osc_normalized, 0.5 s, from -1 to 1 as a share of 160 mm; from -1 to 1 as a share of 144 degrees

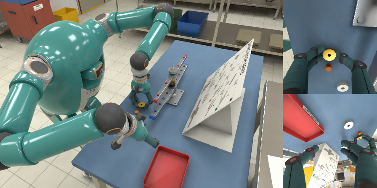R 537 -229 130, 14 55 -82, -91 39 11, 57, tips 0 -38 145, 12 36 146, -12 36 146. L 405 -8 17, 1 0 -100, 100 -3 1, 25, tips 0 22 146, 12 -19 146, -12 -21 146. Base. Camera 716 -601 663, -35 67 -66, 90 44 -4

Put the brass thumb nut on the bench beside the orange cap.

[0.000, 0.000, 0.000, 0.000, 0.000, 0.000, 0.08, 0.000, 0.000, 0.000, 0.000, 0.000, 0.000, 0.000, 0.000, 0.000, -0.002, 0.000, 0.160, 0.000, 0.000, 0.003, 0.24, 0.000, 0.111, 0.008, 0.000, -0.101, 0.006, 0.000, -0.108, 0.006, 0.000, 0.000, 0.000]
